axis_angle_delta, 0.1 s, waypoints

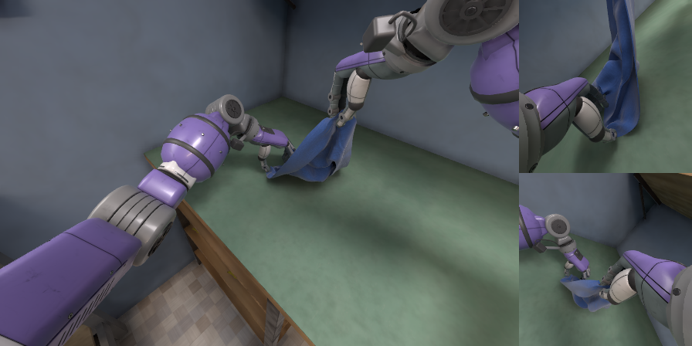R 553 -108 232, 10 3 -99, 96 27 11, 0, tips 15 42 123, 21 55 125, 4 52 124, -12 49 122. L 668 -5 20, 6 -15 -99, -37 92 -16, 48, tips 15 -15 124, 21 -78 125, 4 -78 126, -12 -79 122. Base. Head 5 42. Camera 197 7 410, 74 7 -67, 9 -100 0

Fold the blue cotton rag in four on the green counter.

right position: 0.0 0.0 0.3; rotation: 0.30 -0.94 -0.17 0.2; gripper: 0.1; thumb: 0.1 1.3 -0.5; index: -0.1 -0.9 -0.3; middle: 0.0 -0.2 -0.1; ring: 0.0 0.0 0.0
left position: 0.0 0.0 -0.3; rotation: 0.53 0.75 -0.39 0.1; gripper: 4.9; thumb: 0.0 0.2 0.1; index: 0.0 0.0 0.0; middle: 0.0 0.1 0.0; ring: 0.0 0.0 0.0
base: 0.0 0.0 0.0
head: 0.2 0.0
